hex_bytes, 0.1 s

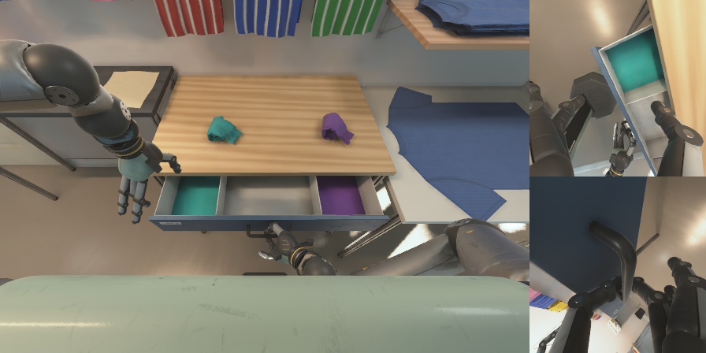R 10 668 205, -52 58 63, 1 74 -68, 0, tips 0 1 140, 23 78 145, 0 10 146, -23 79 145. L -276 464 268, -1 100 -1, 46 1 89, 99, tips 0 59 145, 23 -103 129, 0 -57 147, -23 -103 129. Base. Head 0 57. Camera 1390, 0 84 54, 100 0 0

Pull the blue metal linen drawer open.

7F480D7F6800800800FFF800800800800800800800800800800800800800800800800800800366800800800800800800800800800800800800800800800800800
